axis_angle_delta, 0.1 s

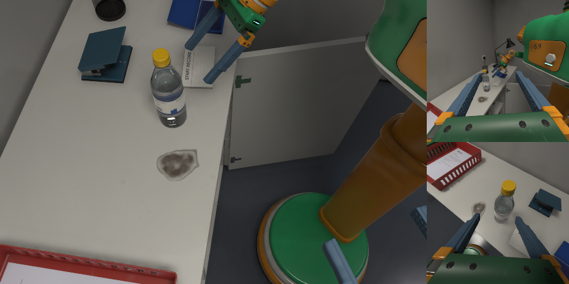R 230 -348 560, 68 -13 -72, -21 -98 -2, 80. L 312 67 767, -30 -95 -7, -95 30 6, 80. Camera 480 46 1113, -27 -38 -89, -81 59 -1

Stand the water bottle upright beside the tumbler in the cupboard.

right position: 0.1 -1.9 1.7; rotation: -0.22 0.09 -0.97 0.6
left position: 0.1 -0.1 0.0
